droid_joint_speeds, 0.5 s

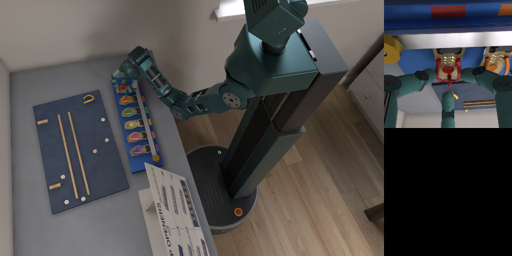R joints 47 29 104 -16 -103 -109, 442 -353 60, 48 5 -87, 40 88 27, 36, tips 0 -27 152, 25 14 153, -20 11 151. Torso joints 579. Base. Camera 419 488 1135, -19 -46 -87, -97 24 9

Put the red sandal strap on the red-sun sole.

[0.00, 0.00, 0.00, 0.00, 0.00, 0.00, 0.71, 0.000, -0.012, 0.002, 0.013, 0.007, 0.003, -0.006, 0.005, 0.000, 0.000, 0.000, 0.000, 0.000]
